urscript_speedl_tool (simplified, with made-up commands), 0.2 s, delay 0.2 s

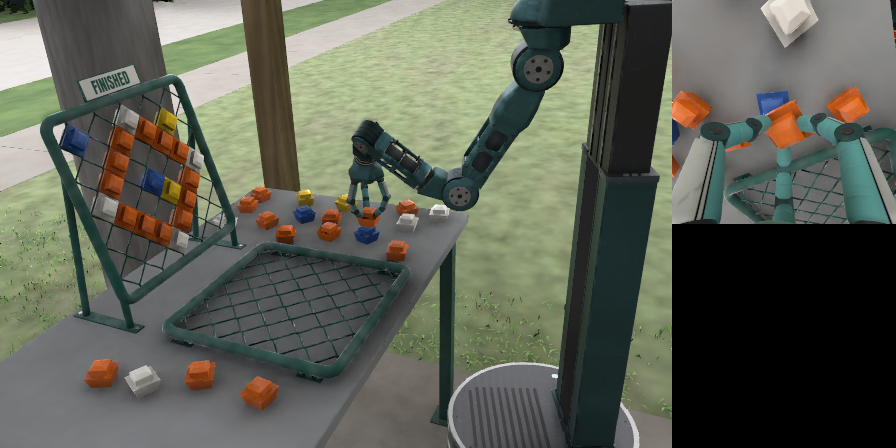R 39 699 1537, 0 100 1, 10 1 -99, 37, tips 0 -26 152, 22 13 151, -24 14 152. Base. Camera 803, -3 43 90, 100 7 0

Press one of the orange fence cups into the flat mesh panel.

speedl(in_tool([-0.109, 0.204, -0.003, 0.02, 0.01, -0.51]), a=5)
rq_move(218)
set_thumb([0.000, -0.011, 0.006])
set_index([0.015, 0.005, 0.010])
set_middle([-0.015, 0.010, 0.010])
set_base([0.000, 0.000, 0.00])
